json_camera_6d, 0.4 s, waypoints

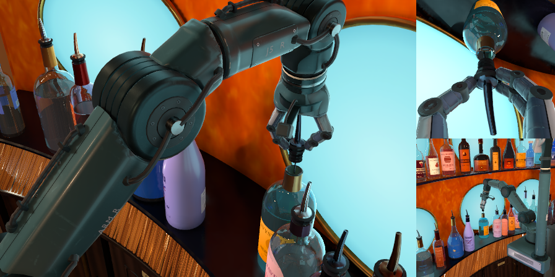R 142 4 705, 9 67 74, -92 -22 32, 19, tips 0 -17 121, 10 17 123, -10 17 123. Camera 706, 0 -82 -57
{"arm": {"position": [0.142, 0.004, 0.705], "rotation": [-0.377, 0.709, -0.596, -0.922, -0.222, 0.318], "gripper": 0.019, "thumb": [0.000, -0.017, 0.121], "index": [0.010, 0.017, 0.123], "middle": [-0.010, 0.017, 0.123]}}

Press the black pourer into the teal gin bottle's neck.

{"arm": {"position": [0.144, 0.020, 0.718], "rotation": [-0.382, 0.709, -0.593, -0.921, -0.244, 0.302], "gripper": 0.005, "thumb": [0.000, 0.007, 0.109], "index": [0.010, -0.003, 0.115], "middle": [-0.010, -0.003, 0.114]}}
